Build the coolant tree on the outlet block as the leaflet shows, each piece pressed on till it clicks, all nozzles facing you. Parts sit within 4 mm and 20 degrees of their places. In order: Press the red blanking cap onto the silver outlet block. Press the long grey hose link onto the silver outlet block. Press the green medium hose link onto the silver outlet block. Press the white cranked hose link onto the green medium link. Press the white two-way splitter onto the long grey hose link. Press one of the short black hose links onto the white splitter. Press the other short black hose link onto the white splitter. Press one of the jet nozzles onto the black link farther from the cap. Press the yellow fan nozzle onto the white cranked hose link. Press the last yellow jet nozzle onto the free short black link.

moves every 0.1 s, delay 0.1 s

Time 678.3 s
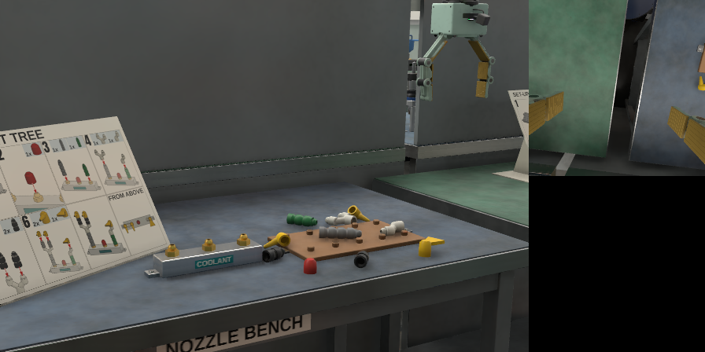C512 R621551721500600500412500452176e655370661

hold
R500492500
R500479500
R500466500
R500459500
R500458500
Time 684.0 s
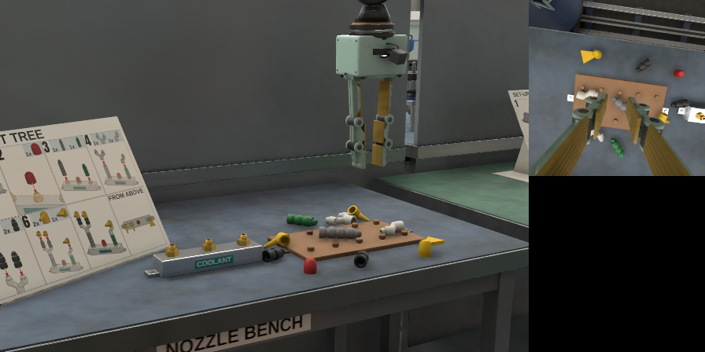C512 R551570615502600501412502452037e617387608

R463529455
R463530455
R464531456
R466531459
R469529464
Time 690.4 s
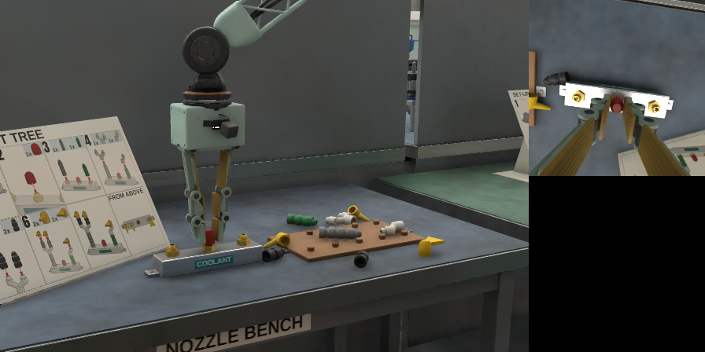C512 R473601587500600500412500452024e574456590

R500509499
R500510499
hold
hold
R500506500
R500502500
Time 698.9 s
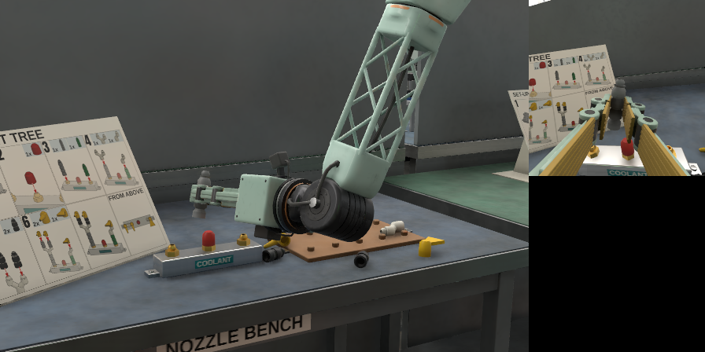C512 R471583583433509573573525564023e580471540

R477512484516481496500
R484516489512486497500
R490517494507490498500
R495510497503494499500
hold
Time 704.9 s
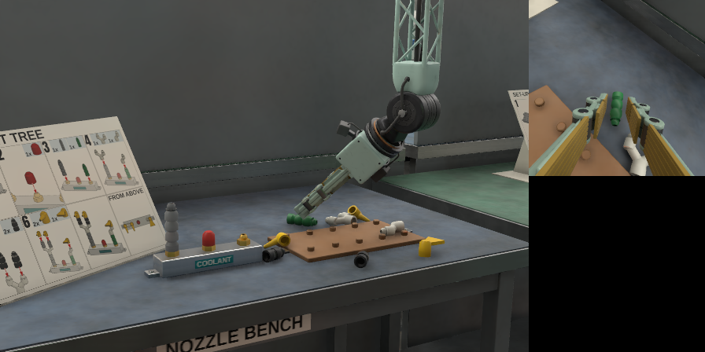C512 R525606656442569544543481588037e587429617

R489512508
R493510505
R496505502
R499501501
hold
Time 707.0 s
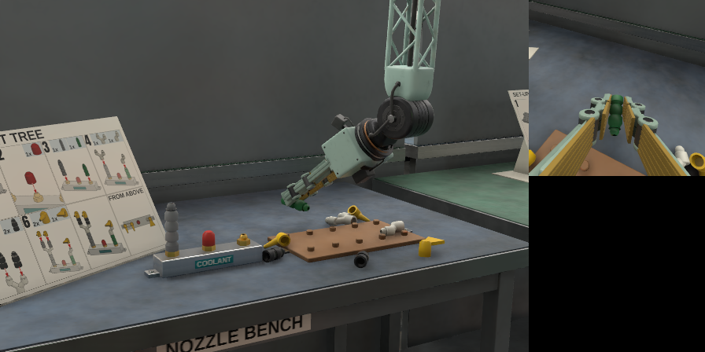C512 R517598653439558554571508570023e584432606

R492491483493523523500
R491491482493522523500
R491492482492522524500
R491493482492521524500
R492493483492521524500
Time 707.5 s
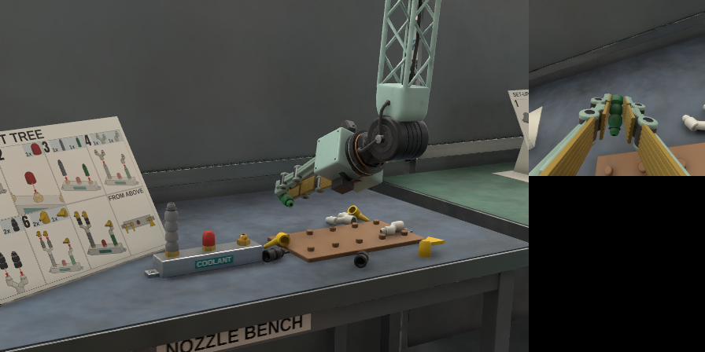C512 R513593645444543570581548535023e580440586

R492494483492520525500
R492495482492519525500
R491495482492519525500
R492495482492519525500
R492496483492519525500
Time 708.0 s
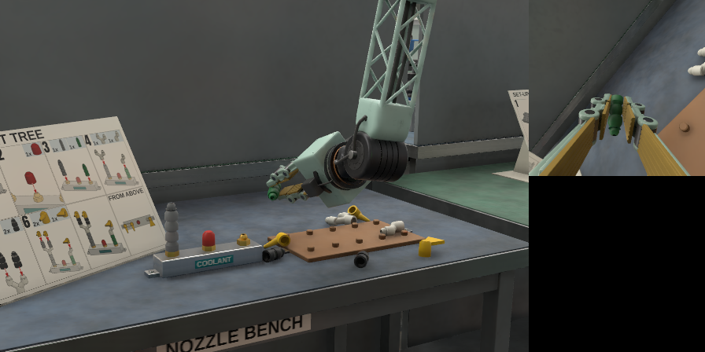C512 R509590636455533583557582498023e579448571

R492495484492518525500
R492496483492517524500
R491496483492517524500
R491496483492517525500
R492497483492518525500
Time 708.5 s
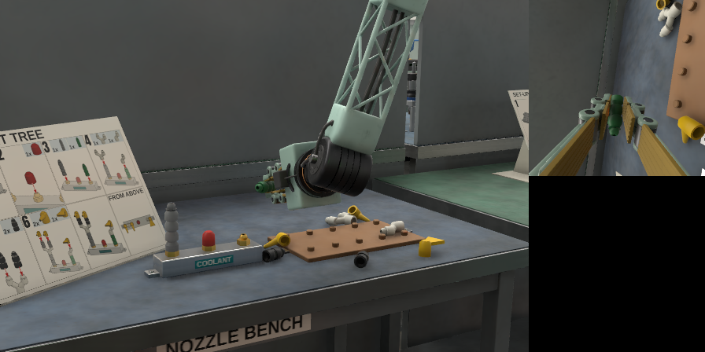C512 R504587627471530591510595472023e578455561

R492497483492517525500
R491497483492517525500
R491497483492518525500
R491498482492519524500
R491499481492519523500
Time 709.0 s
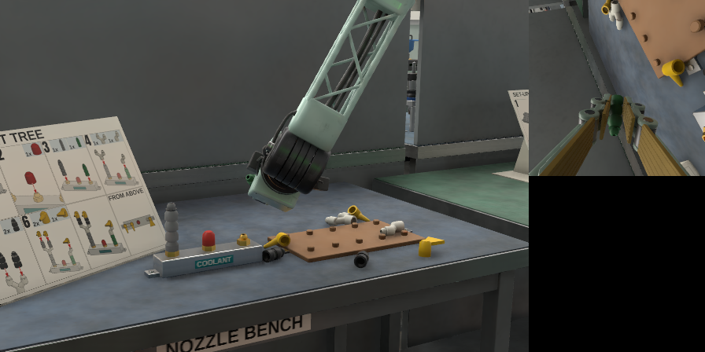C512 R500586618488534593456582464023e577461556

R491499481493519523500
R491499481493519524500
R490500481493519523500
R490501481492520522500
R490502480492521522500
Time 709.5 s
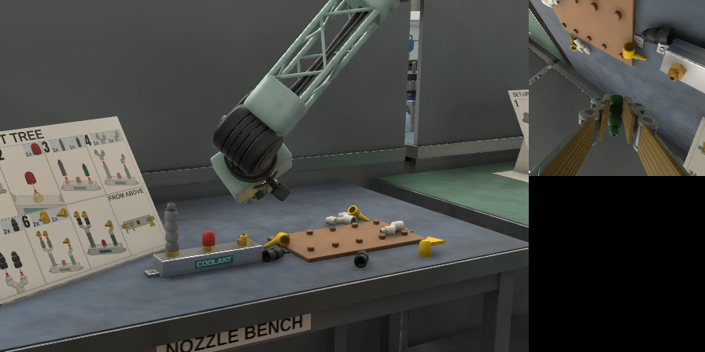C512 R495585607505545589416550479023e576468554

R490503480492522521500
R489505479492522520500
R489507480492522519500
R491508482493520517500
R492511485494518514500
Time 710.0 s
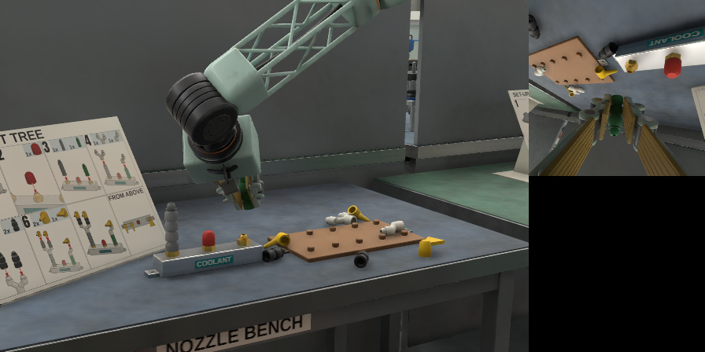C512 R490587596519561577402514513023e574477556

R494513489495513510500
R496516494496509506500
R499511498498504503500
R500505501
hold
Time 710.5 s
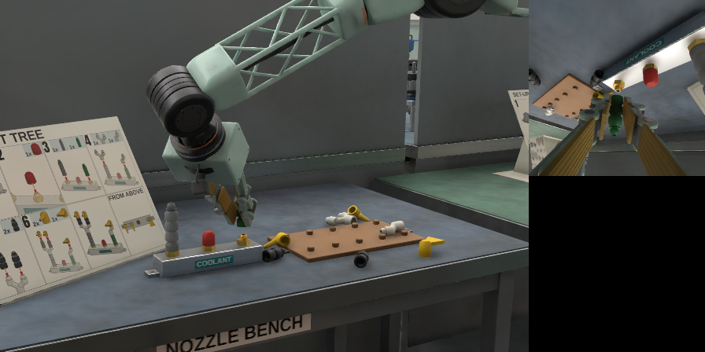C512 R487593591524570567406501534023e572486558

hold
hold
R500500500500501500500
R500504500500501501500
R501510500501500502500
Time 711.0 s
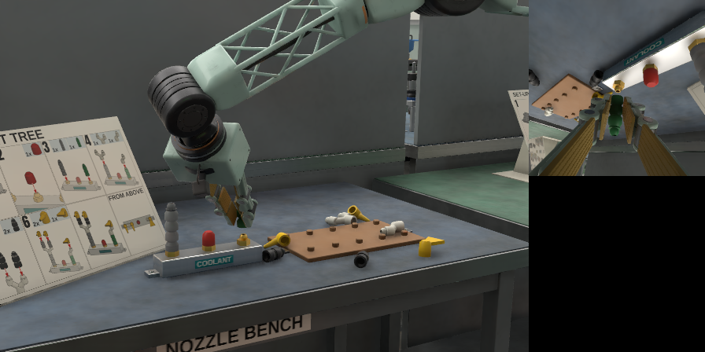C512 R487593591524571567406500534023e572485558

R501514500501499502500
R500514499
R500512500499500501500
R500511501498500502500
R501511502496500502500
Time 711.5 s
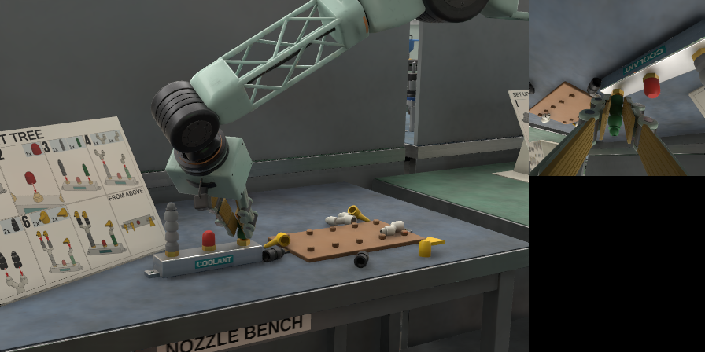C512 R487599591522570568406498534023e572488558

R501513503495500501500
R501515503495500501500
hold
hold
R501509501498501500500
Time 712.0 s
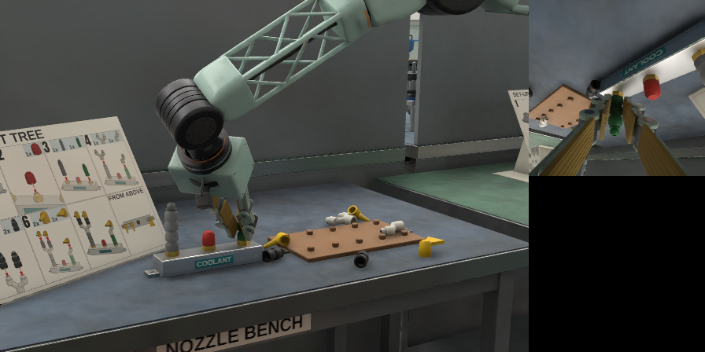C512 R488600591521573566406497533023e572485559

R500504500499501500500
R500500500500500500500
R500497499
R500496499
hold
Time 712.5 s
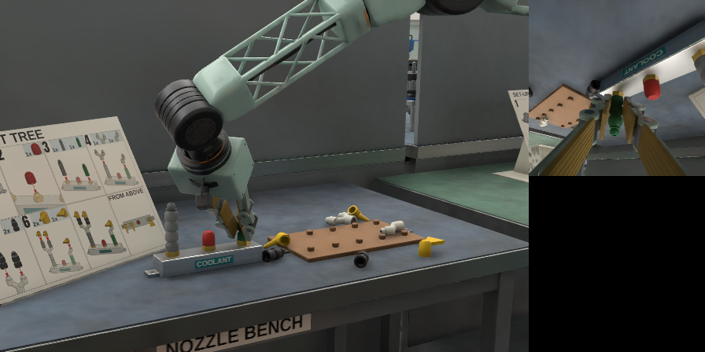C512 R488600591521572566406497534023e572485559

R499496499501500500500
hold
hold
R500496499501501500512
hold
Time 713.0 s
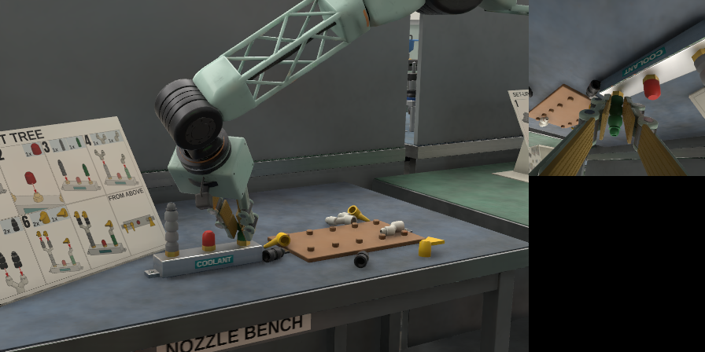C512 R488600591521573565406497534023e572485559

hold
hold
R500502499
R499498497
R498492493
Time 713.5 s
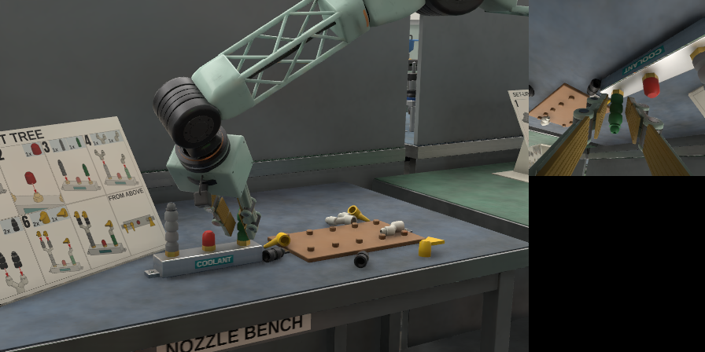C512 R487599591522572566406497534035e572485558

R497483487
R498473483500502500500
R506463490501506499500
R519458503503511497500
R534462518503516495500
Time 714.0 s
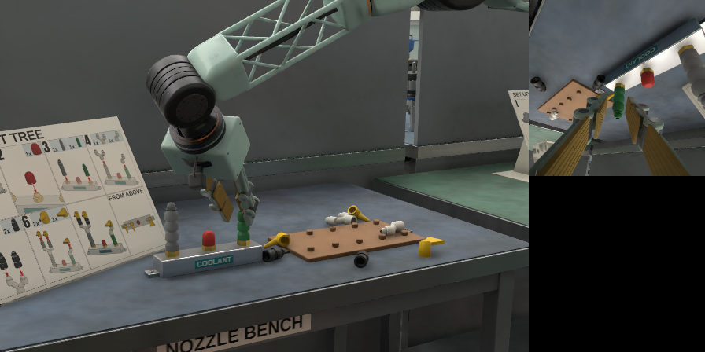C512 R487588585524572565407497537035e573482556

R546471527503519494500
R552484536504521493500
R553495537504522493500
R552506539504523492500
R552512539504522492500
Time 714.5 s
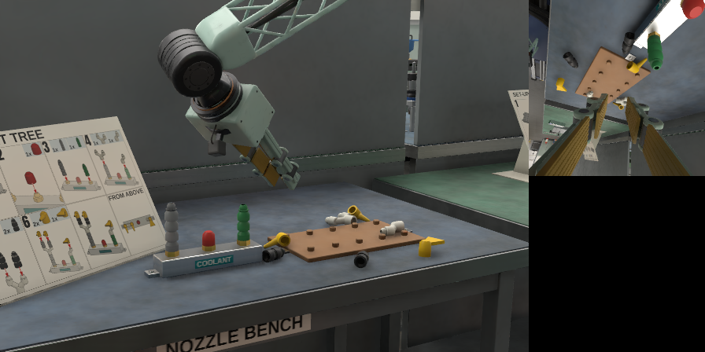C512 R510576598547566559423499563035e574467567

R550520538503522493500
R549525536503521493500
R547530534503520493500
R545534530503519494500
R540535525503516495500
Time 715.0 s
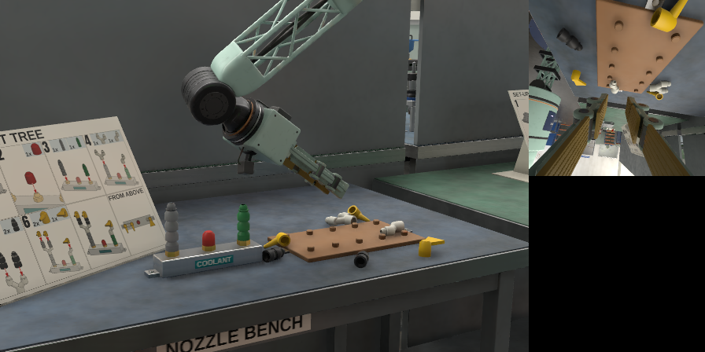C512 R535586617572556541450501586035e571470587

R534533520502513496500
R527528514501509498500
R522523511500506499500
R513513506
hold
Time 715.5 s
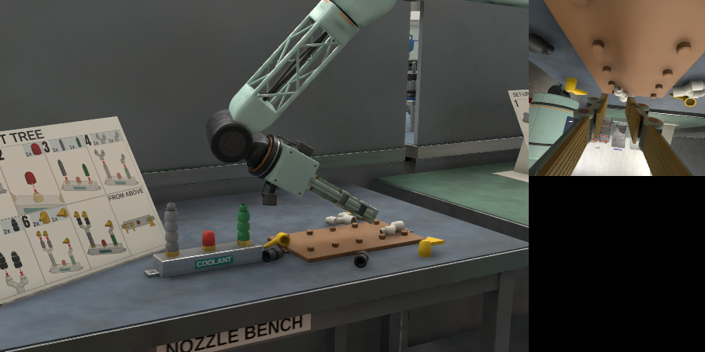C512 R552601627582550527468500595035e569478600

hold
hold
hold
R508505502500500500497
R516510505
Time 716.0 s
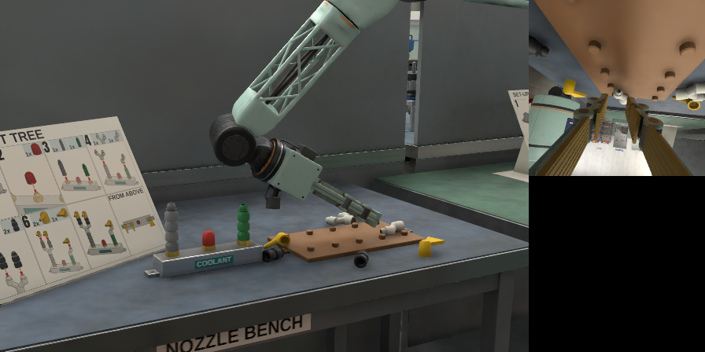C512 R553602627582551527469500595035e569478601

R520512507
R518511506
R515509505
R511507504
hold
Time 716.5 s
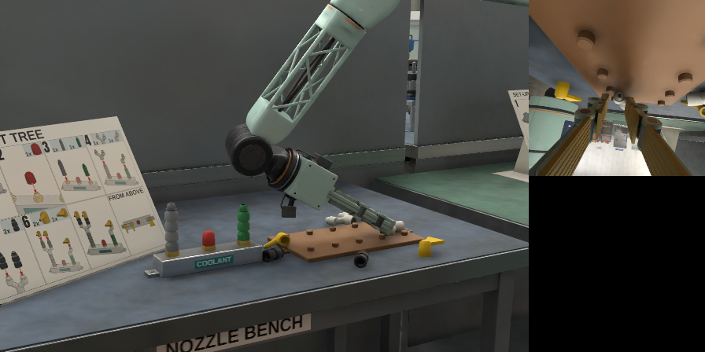C512 R562608630582550527469500595032e570476603

R501501500
hold
hold
R500500500500500500468
hold
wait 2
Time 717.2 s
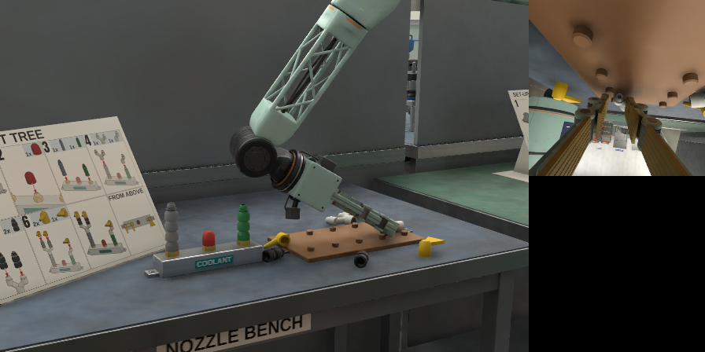C512 R563609631582551527469500595032e570476603

hold
hold
R500498500500499500500
R498485499498498501500
R494472498495495502500
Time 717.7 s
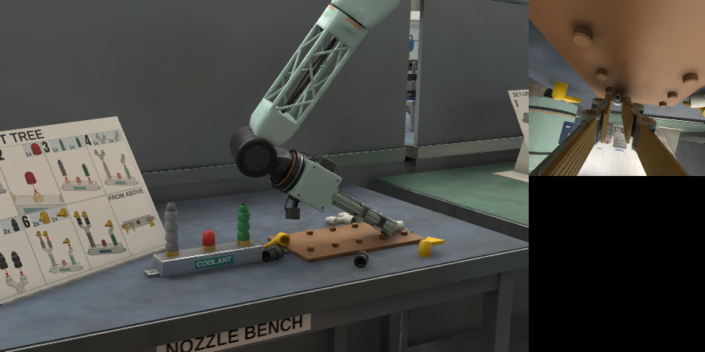C512 R563608631582550527468500595020e570476603

R484465494488490505500
R475466491482485506500
R469469489479482507500
R467472487478482507500
R466475487477481508500
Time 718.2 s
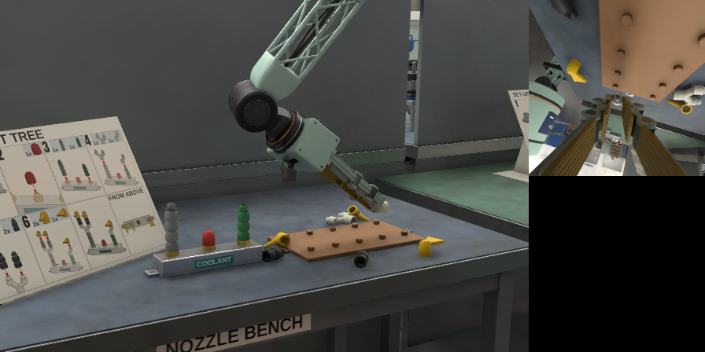C512 R554593627572563530449519584020e575454599

R466478487476481508500
R467479487476481509500
R466480487476481509500
R467481487476481509500
R467483488476482508500
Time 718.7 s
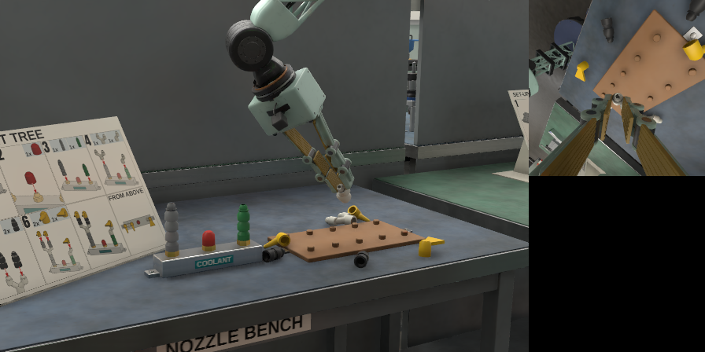C512 R536581620553582521421538547020e582435599

R466484487475482508500
R465485487475482509500
R465486487475481509500
R464486486475482509500
R464489486475482508500
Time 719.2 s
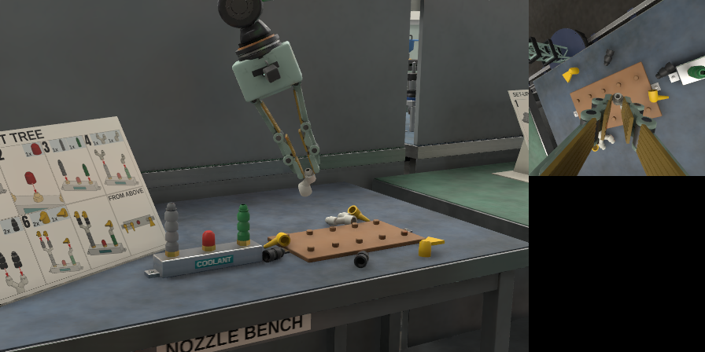C512 R518572613537593500407537499020e585429605

R463490486475482508500
R463493486476482508500
R464496486477484508500
R468500488479486507500
R473504489482489505500
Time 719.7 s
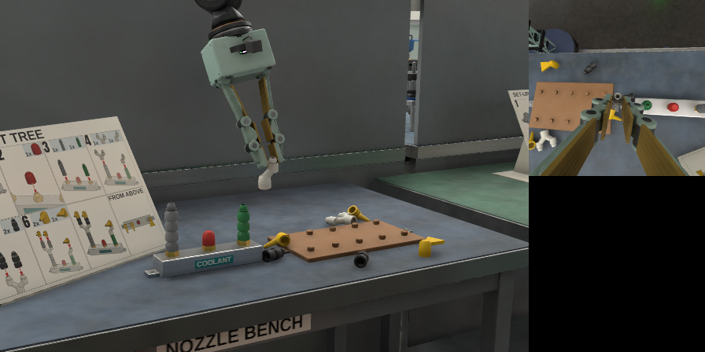C512 R499567606530592474412516456020e581441614

R482511492487492504500
R489516496491495503500
R495513499494498502500
R498506500
hold
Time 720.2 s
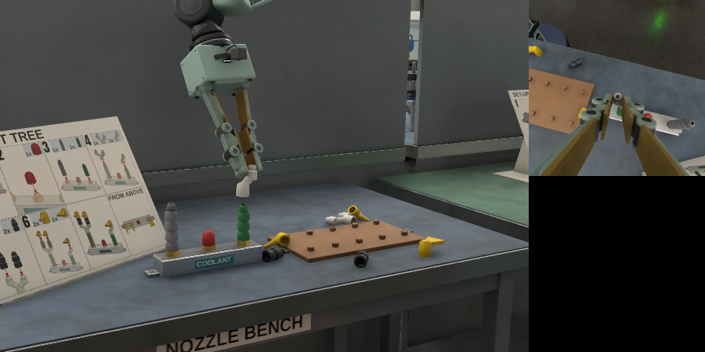C512 R490571602529587460419501442020e575458619

hold
hold
hold
R500506500502500497500
R500512501504500495500
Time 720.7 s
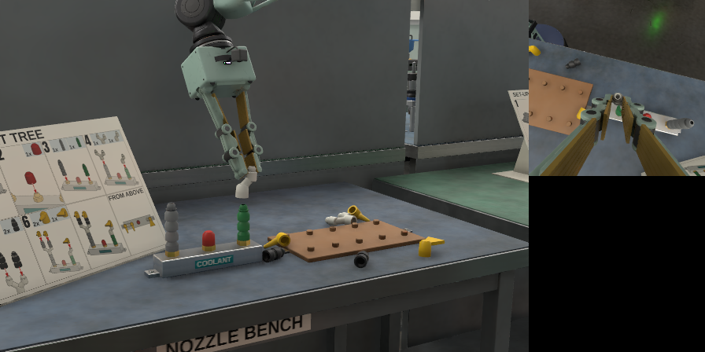C512 R490571602529587459418500442020e576458619

R500516500
R501514500
R501513500502500500500
R501514499503500500500
R502514499504500500500
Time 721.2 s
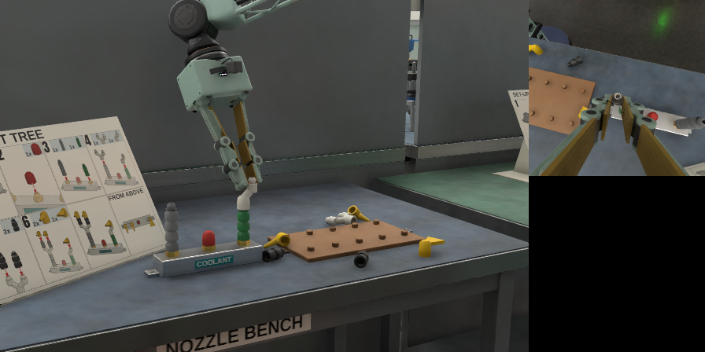C512 R490577602533587462418506442020e573466617

R502518498505500500500
R502518498
hold
hold
R501510499501500500500
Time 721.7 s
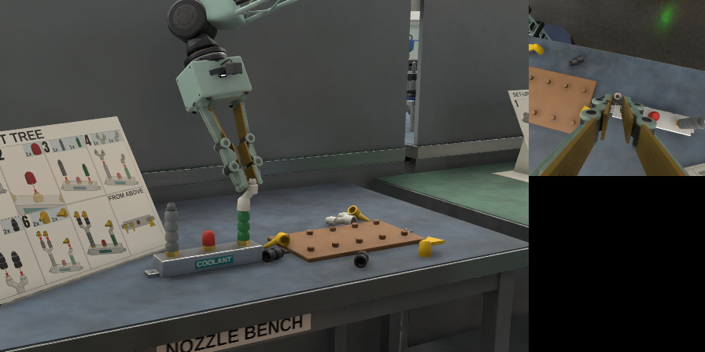C512 R491578602533587465419508442021e573467616

R501504499
R500499500500500500500
R500495500499500501500
hold
hold
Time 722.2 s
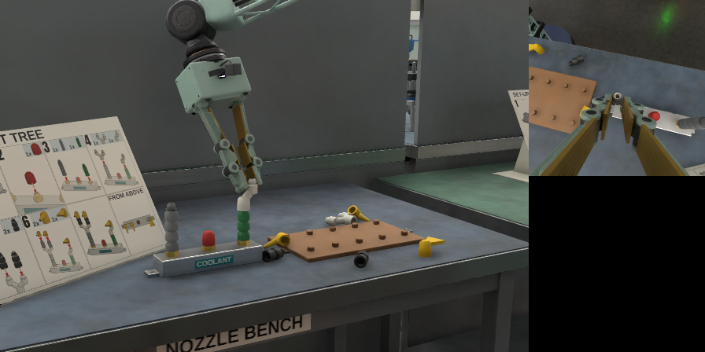C512 R490578602534587465419508442020e573467616

R500495500499500500512
hold
hold
hold
hold
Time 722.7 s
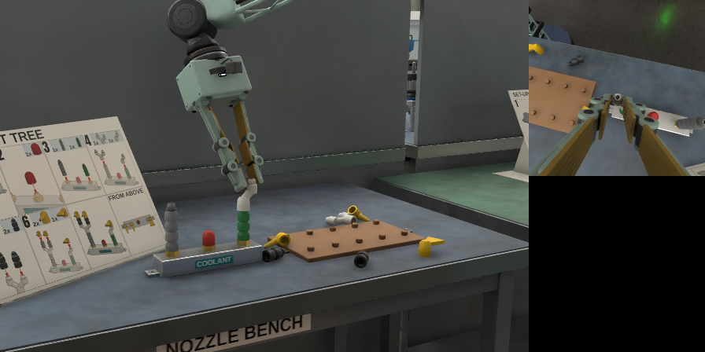C512 R490577602533587464419507442031e573465616

hold
R500499500
R499496502
R497490504
R494482509
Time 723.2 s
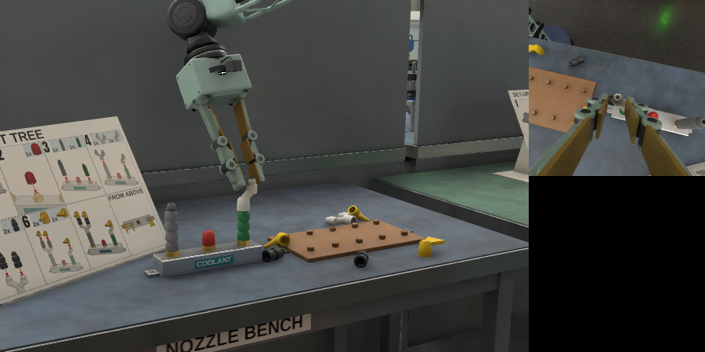C512 R490576602533587464419507442032e573466617

R493477514
R503482527499499499500
R516491540498497498500
R528501549496496498500
R533508551496496498500
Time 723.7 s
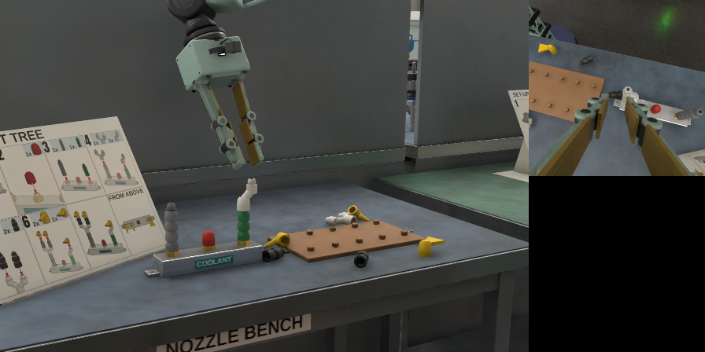C512 R491568613534587464420507440032e574465623

R536513550496495498500
R537516548497495498500
R539520546497495498500
R540521546497494498500
R539524545497494498500
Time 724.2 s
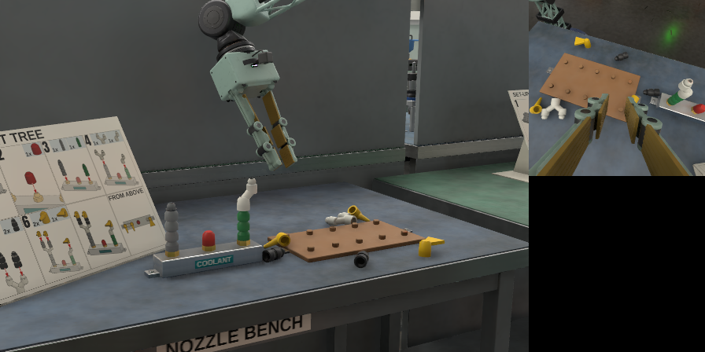C512 R510575639539583459425503434032e581458641

R540525542498494497500
R541527539498495497500
R540529535498495498500
R537529529498495498500
R532526521499496498500
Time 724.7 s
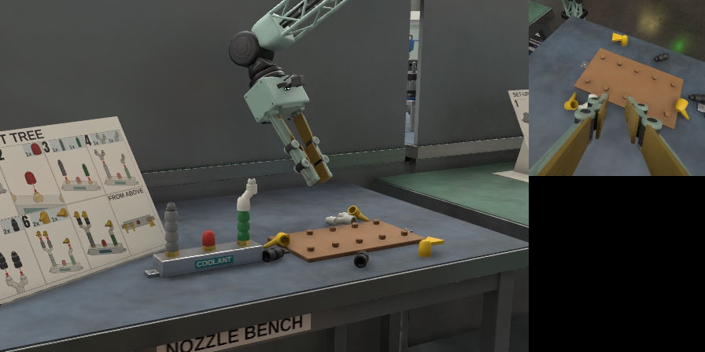C512 R531588660545579457431500428032e586460656

R526525511500497499500
R520522503
R511513499
hold
R499499500501499500500
